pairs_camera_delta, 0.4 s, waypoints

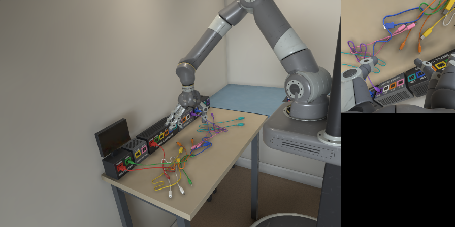R 107 45 1257, 12 91 40, -94 24 -26, 98, tips 0 -67 176, 30 125 157, 0 54 178, -30 125 157. Base. Camera 653, -13 -91 -40

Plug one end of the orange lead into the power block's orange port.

position x=+0 y=+8 z=-2 rotation rx=+0.3 ry=+1.8 rz=+0.8 grip=-34 thumb thumb_x=+0 thumb_y=+14 thumb_z=+0 index index_x=+0 index_y=+0 index_z=+0 middle middle_x=+0 middle_y=-21 middle_z=-18 ring ring_x=+0 ring_y=-1 ring_z=+0 | base forward=+0 left=+0 turn_left=+0.0
